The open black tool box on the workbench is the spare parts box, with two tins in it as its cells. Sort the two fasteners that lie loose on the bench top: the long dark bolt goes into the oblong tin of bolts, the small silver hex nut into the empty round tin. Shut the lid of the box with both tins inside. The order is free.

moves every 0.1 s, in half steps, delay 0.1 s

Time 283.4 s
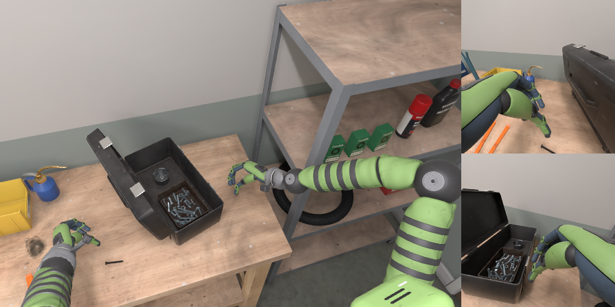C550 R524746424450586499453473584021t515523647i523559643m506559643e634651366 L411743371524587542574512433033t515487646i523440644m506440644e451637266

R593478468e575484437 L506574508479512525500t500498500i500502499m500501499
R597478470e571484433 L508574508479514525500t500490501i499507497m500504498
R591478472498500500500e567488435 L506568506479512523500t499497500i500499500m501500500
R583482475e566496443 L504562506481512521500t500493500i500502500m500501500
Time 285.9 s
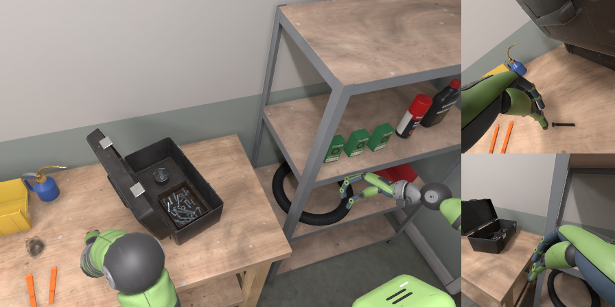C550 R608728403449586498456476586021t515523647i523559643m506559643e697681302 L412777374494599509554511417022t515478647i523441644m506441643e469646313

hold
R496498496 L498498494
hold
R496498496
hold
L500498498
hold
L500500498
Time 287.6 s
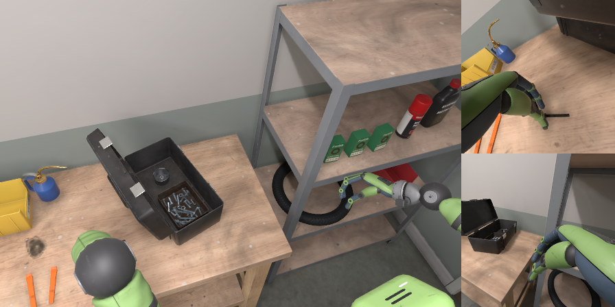C550 R608728403449586498456476586021t515523647i523559643m506559643e697681302 L411790374505600493554491417022t515478647i523441644m506441643e455653314

L500524498
L500514498
hold
L500502496
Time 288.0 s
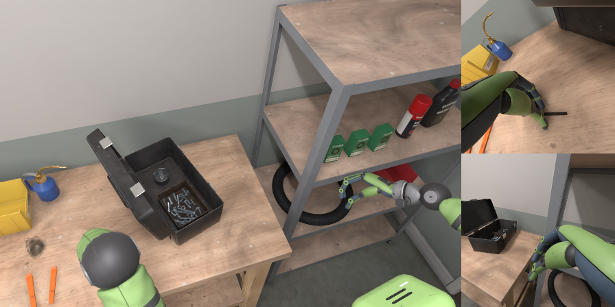C550 R608728403449586498456476586021t515523647i523559643m506559643e697681302 L412794374505600493554492416022t515478647i523441644m506441643e455656318

hold
R498498498
Lt500497500i500502500m500502500
Lt500495500i500505500m500505500
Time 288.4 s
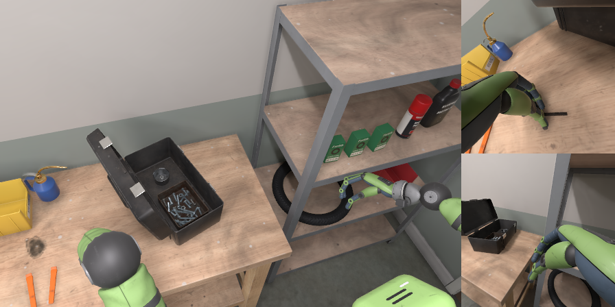C550 R608728403449586498456476586021t515523647i523559643m506559643e697681302 L412794374505600493554492416022t515477647i523441644m506441644e456657318

hold
L500502496t500496499i500505500m500505500
Lt500496499i500505500m500505500
Lt500495499m500505500
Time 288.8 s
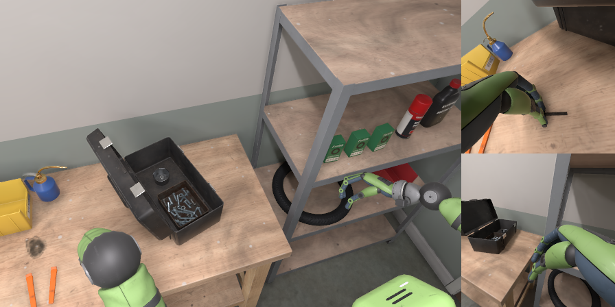C550 R608728403449586498456476586021t515523647i523559643m506559643e697680302 L411794374505600493554492416008t515471646i523448644m506448644e456657318

Lt500495499i500504500m500505500
Lt499500500i500504500m500505500
Lt500499500i500501500m500502500
Lt500494500i499503499m500501499
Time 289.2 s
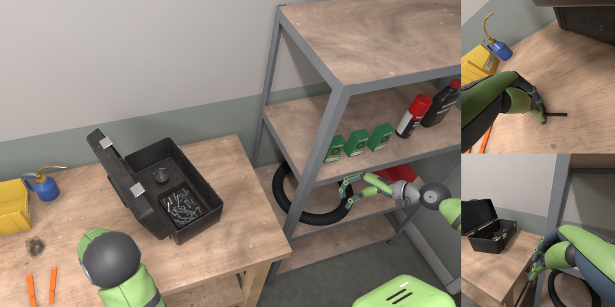C550 R608728403449586498456476586021t515523647i523559643m506559643e697680302 L411794374505600493554492416003t515469646i523451644m506452644e456657318

Lt501486499i499505497m500501498
Lt501482498i498507496m500503497
Lt501484499
Li498508497m500505498
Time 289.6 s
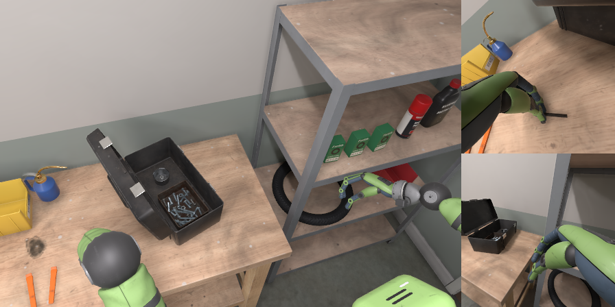C550 R608728403449586498456476586021t515523647i523559643m506559643e697680302 L412795373505600493554492416000t515466646i523451643m506451643e456657318

hold
hold
hold
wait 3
L500486498
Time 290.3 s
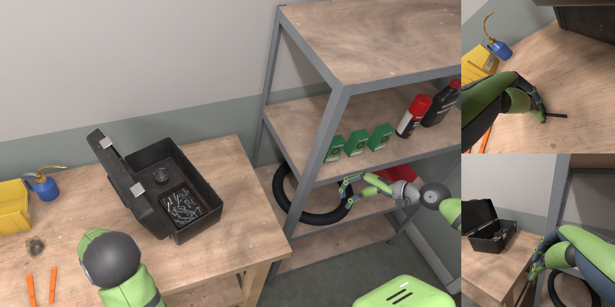C550 R608728403449586498456476586021t515523647i523559643m506559643e697680302 L411794374505600493554492417000t515466646i523452643m506451644e456657318

L500470498
L500444498
L500426496t503486498m499506497
L500428498
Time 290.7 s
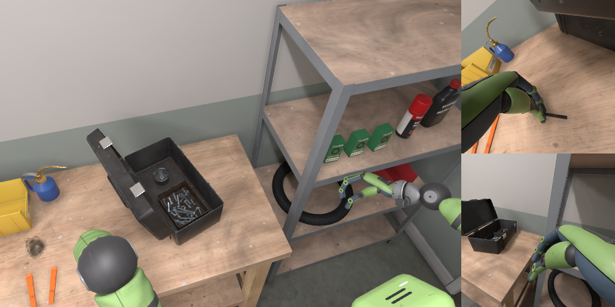C550 R608728403449586498456476586021t515523647i523559643m506559643e697680302 L412789374505600493554492416000t515465646i523451643m506451644e455654315

L498444498
L498468498
Lm500503499
hold
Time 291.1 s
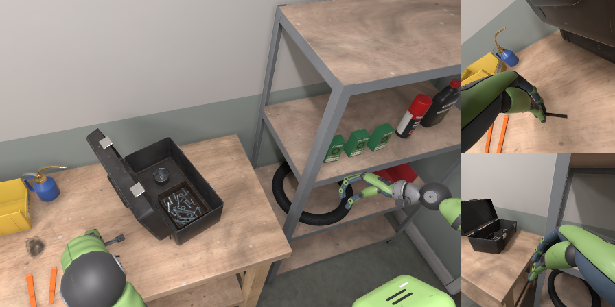C550 R608728403449586498456476586021t515523647i523559643m506559643e697680302 L411780373505600493554492416000t515465646i523451644m505453643e452648304

L502498498
hold
hold
L498482502
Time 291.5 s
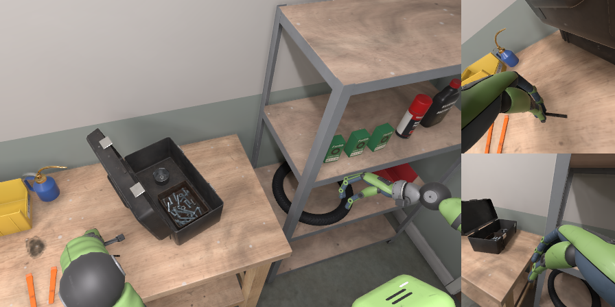C550 R608728403449586498456476586021t515523647i523559643m506559643e697680302 L412780374505600493554491416000t515464646i523451644m506453643e453648304

L494462508502498502500
L489430518506496504500
L487406525508494504500
L485384533510494506500e504470442
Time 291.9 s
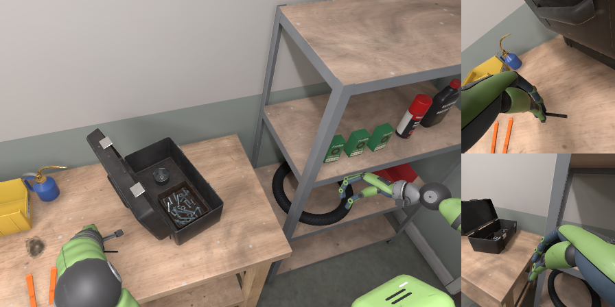C550 R608728403449586498456476586021t515523647i523559643m506559643e697680302 L410770377503600495556494417000t515464646i523451644m506453643e452645298

L481374535508492506500e508470444
L482370537508492506500e516472453
L484370537508492506500
L484370537510492506500t501487499i498509496m500502499
